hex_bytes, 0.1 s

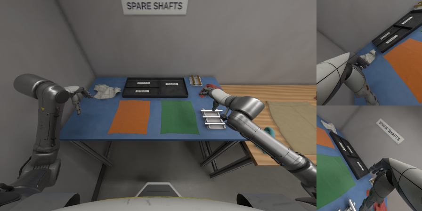R 300 464 448, 0 90 44, -44 -40 80, 104, tips 9 -10 133, 25 112 135, 6 113 135, -11 113 131. L -410 436 402, 0 100 0, 0 0 -100, 104, tips 9 10 133, 25 -112 135, 6 -113 135, -11 -113 131. Base. Head 0 48. Camera 628, 0 75 67, 100 0 0

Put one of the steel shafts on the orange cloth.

77072A80C8F48479040008008008008008008008008008008008008008047FD800800800800000800800800800800800800800800800800800800800800800800
